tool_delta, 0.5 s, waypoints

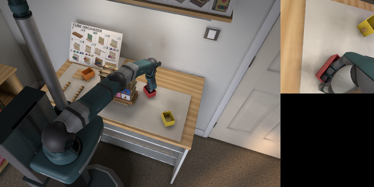R 88 1051 965, -28 80 53, 38 60 -70, 4, tips 15 38 124, 21 55 125, 4 58 125. Base. Camera 1108, 2 76 65, 100 -3 0

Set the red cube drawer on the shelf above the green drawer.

R500468457500500500496t502515494i499492497m500495498 B500500500
